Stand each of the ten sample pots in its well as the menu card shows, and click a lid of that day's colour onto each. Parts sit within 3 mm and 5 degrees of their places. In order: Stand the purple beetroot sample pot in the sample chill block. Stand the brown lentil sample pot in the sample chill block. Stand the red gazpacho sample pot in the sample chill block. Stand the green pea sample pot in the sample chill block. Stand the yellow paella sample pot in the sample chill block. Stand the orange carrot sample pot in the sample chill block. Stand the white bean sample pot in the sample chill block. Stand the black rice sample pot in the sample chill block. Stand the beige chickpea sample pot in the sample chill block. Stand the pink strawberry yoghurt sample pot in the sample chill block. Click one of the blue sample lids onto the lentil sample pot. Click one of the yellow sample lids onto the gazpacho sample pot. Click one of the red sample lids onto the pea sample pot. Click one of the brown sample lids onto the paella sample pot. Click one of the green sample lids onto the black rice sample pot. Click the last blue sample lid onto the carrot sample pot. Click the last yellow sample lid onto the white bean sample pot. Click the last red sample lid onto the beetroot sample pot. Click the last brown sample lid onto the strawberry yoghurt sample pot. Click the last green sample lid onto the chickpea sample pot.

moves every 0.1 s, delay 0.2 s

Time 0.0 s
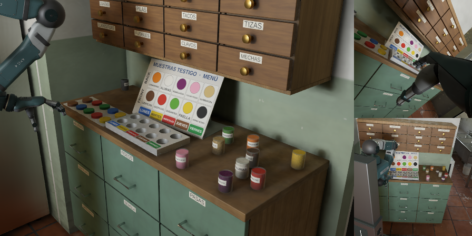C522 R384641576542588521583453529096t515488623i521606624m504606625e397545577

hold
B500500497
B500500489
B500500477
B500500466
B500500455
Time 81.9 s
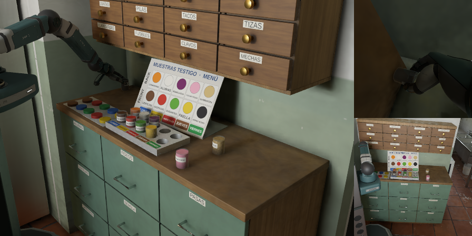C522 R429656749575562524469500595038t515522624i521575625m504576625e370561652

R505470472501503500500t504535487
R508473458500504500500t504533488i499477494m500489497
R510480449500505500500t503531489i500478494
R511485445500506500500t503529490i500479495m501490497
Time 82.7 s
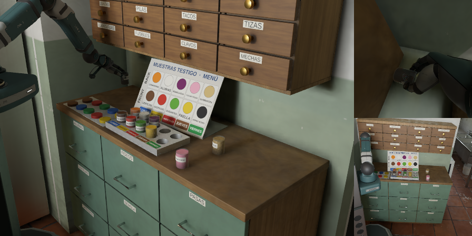C522 R433639722577561517479499598037t515522624i522574625m504575625e370536639

R516491442499508500500i499482495
R516491442500509500500t502525493i499482496
R517491442500510500500
R518492442500510500500
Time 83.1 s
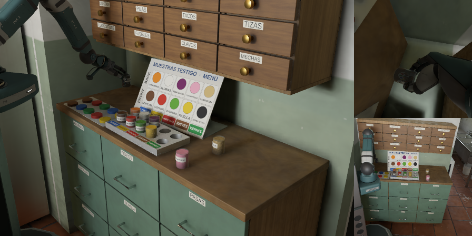C522 R438635699578561509489500599038t515522624i522574625m504575625e371526629

R519493442499510500500
R522494443499511500500
R525496444500511500500
R528498445500512500500
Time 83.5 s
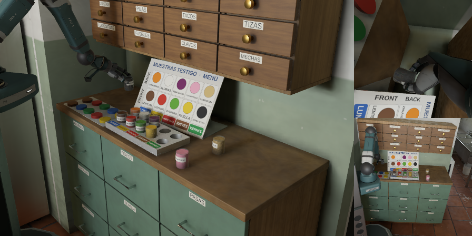C522 R445632676579562498503499600038t515522624i522574625m504575625e373520619

R530499446500512500500
R532500448500512500500i499484496m500492498
R533501448499512500500
R533501449499512500500
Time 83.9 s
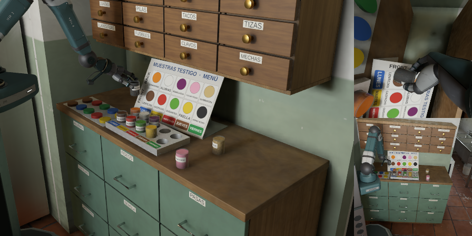C522 R455631654577562485519499598038t515522624i522574625m504575625e377518610

R533502449500512499500
R533502449500511499500
R533503449500511500500
R533503449500511500500
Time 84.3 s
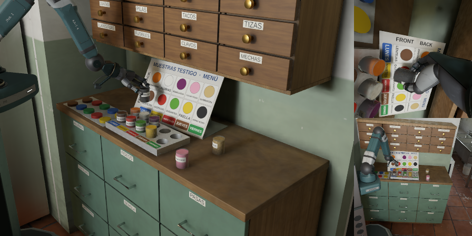C522 R468632633574562473535499594038t515522624i522574625m504575625e382519602

R532505449500511500500
R531506449499510499500
R529509449499510499500
R524513448500510500500
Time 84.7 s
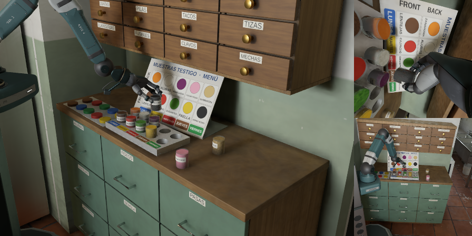C522 R481633613569562462549499587038t515522624i522574625m504575625e389523595

R519518447500510500500
R508521447500509500500
R498522449500509500500
R491519459500507500500
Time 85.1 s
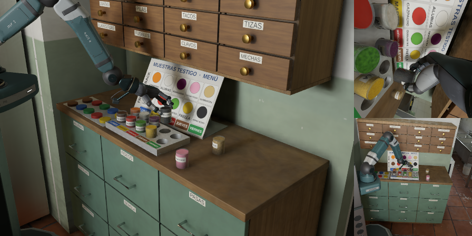C522 R491639591563562452561500579038t515522624i522574625m504575625e396529587

R489514470500505500500
R493508483
R497502493500501500500
hold
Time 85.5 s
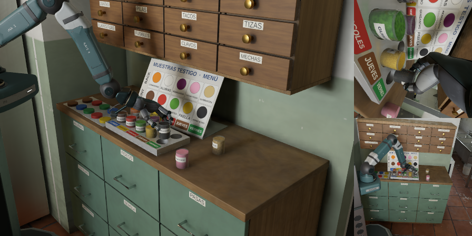C522 R489647574557562446569500572038t515522624i522574625m504575625e400533580

hold
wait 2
R499501500500500501500
R498504501
R499508501
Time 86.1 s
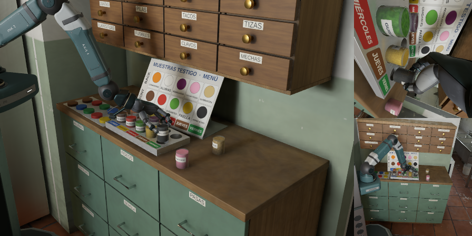C522 R488647573557562445570500572038t515522624i522574625m504575625e400534579

R499512501501500500500
R500513500
R500512500t502520495i499487497m501494498
R500507500500500500500t501507499i500496499m500498499
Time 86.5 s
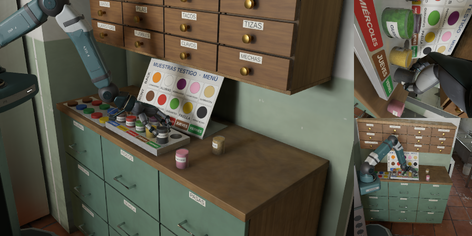C522 R488650573556562445570500572038t515522624i522574625m504575625e401535579

R500504500t500499500i500501500m500501500
Rt500497500i500503500m500503500
Rt500496500i500505500m500505500
Rt500494500i500505500m500505500
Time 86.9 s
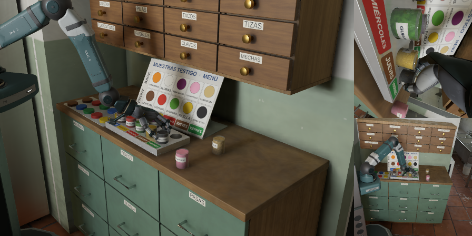C522 R488654573556563446570500572040t515520624i522575625m504576625e403538579

Ri500502500m500501500
R499498500t500498500i499499500
R499490500m500498500
R500480500
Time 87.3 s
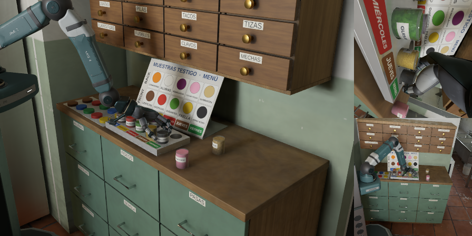C522 R488654573556563446570500572051t515515624i522580625m504581625e403538579

R503470499503502500500
R506466498506504500500t500498500i500502500m500502500
R511472497510507501500
R514481496514509501500i500502500m500502500
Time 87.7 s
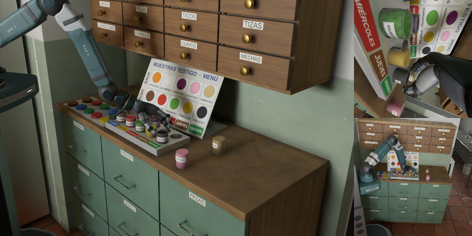C522 R488647573555563446571499571049t515514624i521579625m504579625e399533579

R517489495516510500500
R517493496516511500500
R516496496516511500500
R516497496516511500500
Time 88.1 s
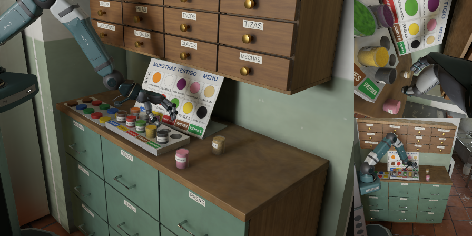C522 R493638572549573452579488561053t515513624i521581625m504581625e396529578

R517498495516511499500
R517499495516511499500
R516500495516511500500
R516500495516511499500
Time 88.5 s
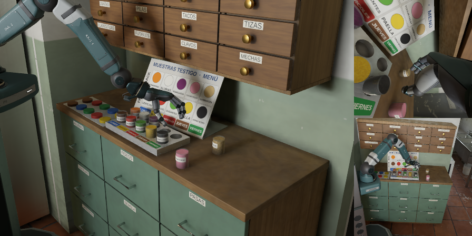C522 R500637570542583463587475543053t515513624i521581625m504581625e398531577

R516501495516511499500
R516502495516511499500
R516502495516511499500
R516502495515511499500
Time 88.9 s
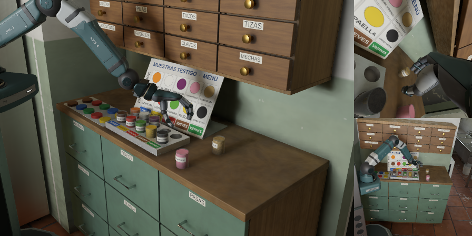C522 R507638569537590477592467522053t515513624i521581625m504581625e401535575

R515502495515511499500
R515502495516511499500
R516503495516511499500
R516503494516511499500
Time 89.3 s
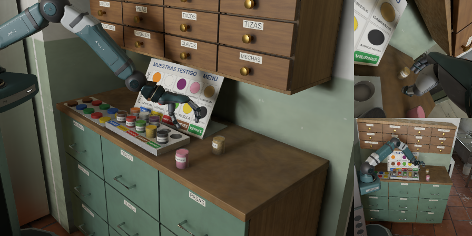C522 R513639567536593492593464499053t515513624i521581625m504581625e404540574

R515503494516511498500
R515503494516511498500
R515503495516511498500
R515504495516511499500
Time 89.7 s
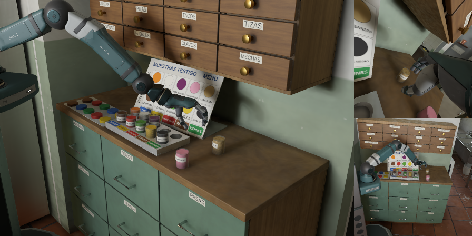C522 R520640566537593508591466476053t515513624i521581625m504581625e406545572

R516503494515511499500
R516504494515511498500
R515504495516511498500
R515505495516511498500
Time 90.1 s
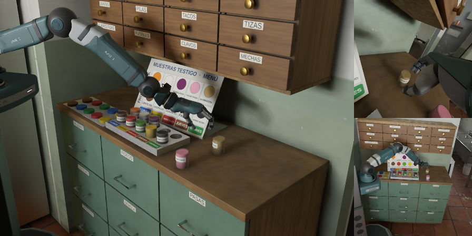C522 R526642565540589522585473455053t515513624i521581625m504581625e409552571

R515505495516511498500
R515505495516511498500
R514505495516511498500
R514505495515510498500
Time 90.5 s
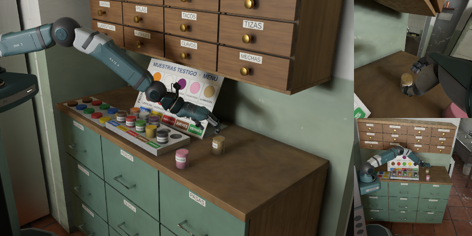C522 R533643563547581535576483437053t515513624i521581625m504581625e412560570

R512505496512509499500
R509504497509506499500
R504502498505504499500
hold
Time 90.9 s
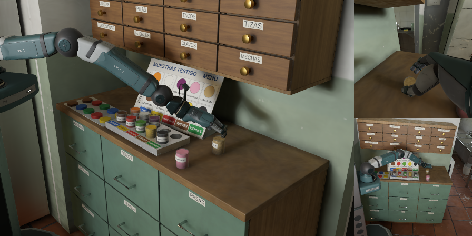C522 R539645562554572544565497424053t515513624i521581625m504581625e414568569

R500500499
hold
hold
R500509500
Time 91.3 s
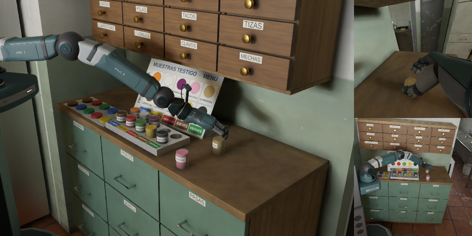C522 R541646562556569545563500422053t515513624i521581625m504581625e414570569

R499518500
R500522500
R500518500t500506500i500494500m500494500
R500512500t500504500i500498500m500499500
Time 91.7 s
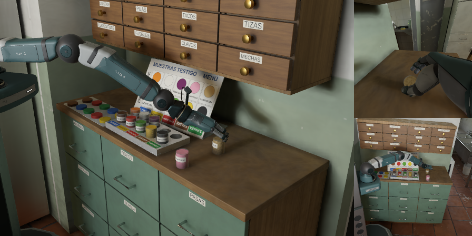C522 R540649562556570545563500422053t515513624i521581625m504581625e414573569

R500506500t501516498i500491499m500496499
Rt500504500i500495500m500495500
Rt500498500i500499500m500496500
Rt500499500m500501500
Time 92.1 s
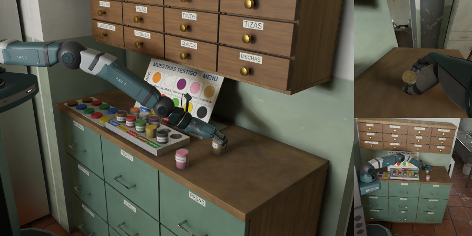C522 R541655562556569545563500422043t515519624i521576625m504578625e415578569

Rt501516497i500491498m500498499
R500499500t502530492i500481496m500492498
R499491500t503536488i499476494m500488497
R497482501500500500500i499475493
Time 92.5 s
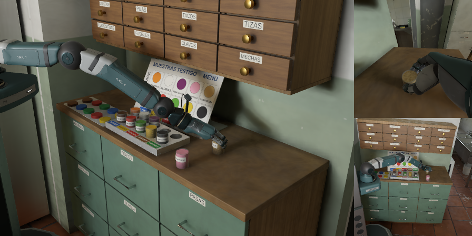C522 R541655562556569545563500422040t516520624i521575625m504576625e415578569

R489475505500499500500t504535488i499474493m501487497
R480474511
R469478517500498500500t504534488i499476493m501489497
R459485523500497500500t504532489i499478494m500490497
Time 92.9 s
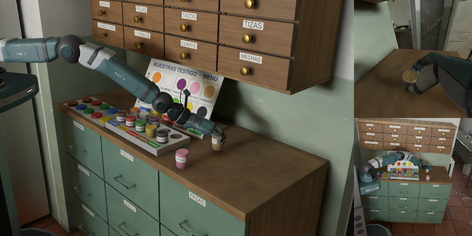C522 R539649563556569545563500422037t515522624i521574625m504574625e414570569

R454493526500497501500t504529491i499481495m500491497
R452499527500496501500t503527492m500492498
R453504527500496501500t503526493i499482496
R455507527500496500500t503525493i499483496
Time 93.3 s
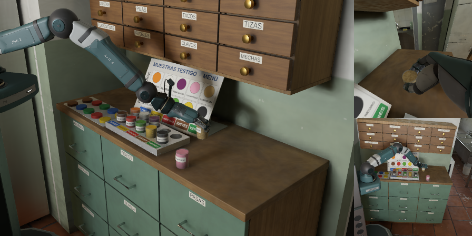C522 R523642570555569547565500424037t515521624i521574625m504574625e408550572

R463509523500497500500m501493498
R473509517500498501500t503524494
R486505511i500483496
hold
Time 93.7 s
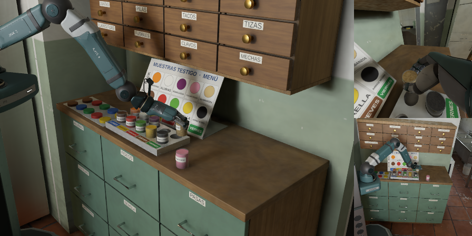C522 R505645580553569549569499427038t515521624i521574625m504574625e404540576

R499500502500500500500
hold
Rt503526493i499483496
hold
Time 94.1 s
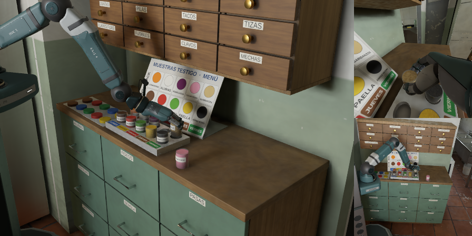C522 R501646582552570550570500428038t515521624i522574625m504574625e403539577

R500502500500500501500
R500504500
R500508500500500501500t503527492i499482495m500492497
R499511500
R499513499
R500512499t502521495i499486497m500494499
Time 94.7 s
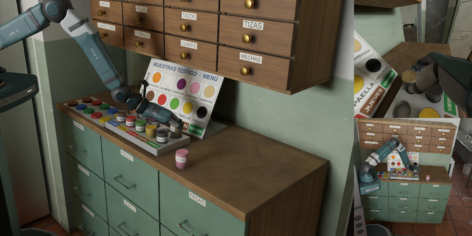C522 R501648583551570550570501428038t515521624i522574625m504574625e404540577

R500508500t501507499i500495500m500498500
R500503500t500499500i500501500m500501500
Rt500497500i500503500m500503500
Rt500495500i500505500m500505500
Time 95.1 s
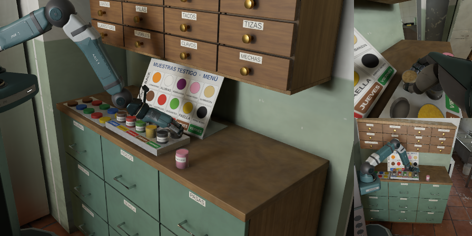C522 R501653583551570550570501428039t515521624i521574626m504574625e406543577

R500501500t500494500i500505500m500505500
Rt500496500i500501500m500501500
R500499500t500499500
R500490500m500499500
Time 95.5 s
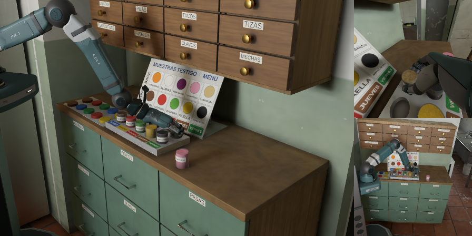C522 R501653582551570550570501428049t515515625i522579626m504579625e406544577

R500481499499499500500
R501473494496498502500
R502471488493497503500t500498500i500502500m500503500
R504477480490496505500
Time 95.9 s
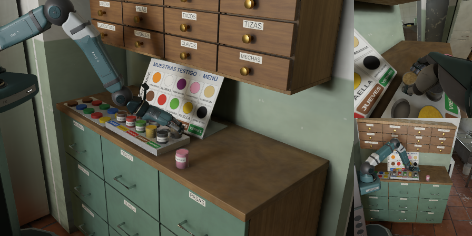C522 R501649582550571550570501429049t515514625i522579626m504579625e404541577

R505485474487494506500
R506492470485492508500
R506497469484491508500
R506500469485491508500
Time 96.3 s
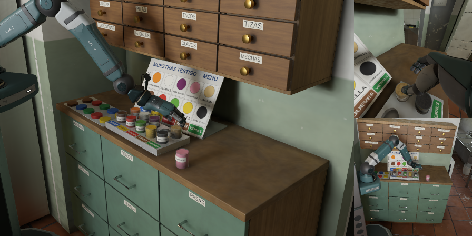C522 R502640575543580542574496433053t515513625i522580626m504581625e400534574

R506502469486491508500
R506504468486490509500
R506505468486490509500
R506506468487489509500
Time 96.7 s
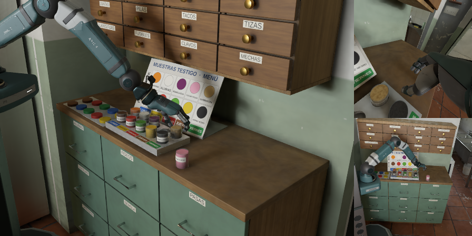C522 R504641562528592528583492445053t515513625i522581626m504581625e401536569

R506506469487489509500
R505508469488489509500
R505509470489489509500
R504509475491490507500
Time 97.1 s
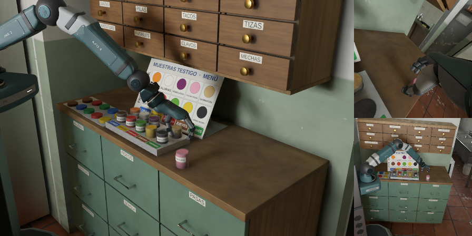C522 R506643549512598513591494460053t515513625i522581626m504581625e403541564

R502506481493493505500
R501503490496496503500
R500501496
R500501499500500500500
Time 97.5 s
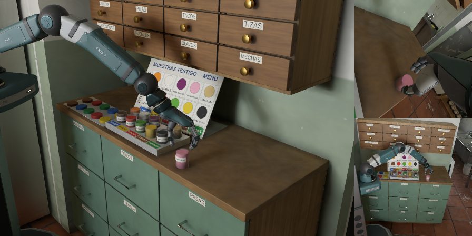C522 R508647538501600501596500474053t515513625i522581626m504581625e406548560

hold
R500501500
R499506500
R499513501
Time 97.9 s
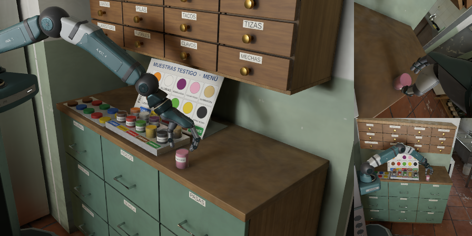C522 R508647537500600500597500475053t515513625i522581626m504581625e406549560

R499515501
R500513500t500506500i500494500m500494500
R500509500t500512500i500489500m500488500
R500506500t500504500i499498500m500499500
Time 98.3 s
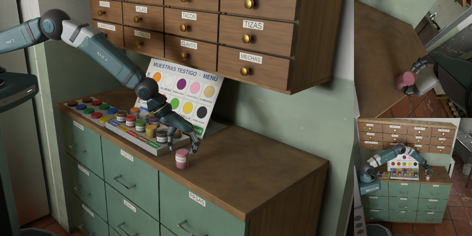C522 R508651537500600500597500475053t515513625i522581626m504581625e407551560

Rt501514497i499492498m500498499
Rt502527493i499484496m500494498
Rt503535488i499477493m501489497
Rt503532489i499476493
